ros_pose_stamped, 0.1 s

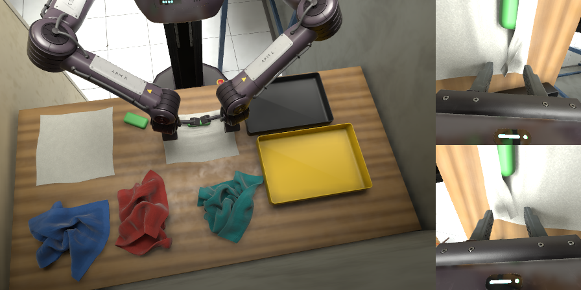R 408 -92 34, -35 0 -94, 94 0 -35, 50. L 407 110 35, -35 0 -94, -94 0 35, 50. Base. Camera 838 -23 1012, -32 8 -94, 15 99 3
right_pose: {position: {x: 0.4078, y: -0.0924, z: 0.0344}, orientation: {x: -0.697, y: -0.694, z: 0.124, w: 0.127}}
right_gripper: {position: 0.0501}
left_pose: {position: {x: 0.4065, y: 0.1104, z: 0.0348}, orientation: {x: 0.695, y: -0.697, z: -0.126, w: 0.124}}
left_gripper: {position: 0.0497}
base: {forward: 0.0000, left: 0.0000, turn_left: 0.000}

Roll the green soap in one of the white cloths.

right_pose: {position: {x: 0.4076, y: -0.0924, z: 0.0316}, orientation: {x: -0.704, y: -0.701, z: 0.080, w: 0.079}}
left_pose: {position: {x: 0.4069, y: 0.1098, z: 0.0318}, orientation: {x: 0.702, y: -0.704, z: -0.077, w: 0.076}}
base: {forward: -0.0002, left: -0.0001, turn_left: 0.000}
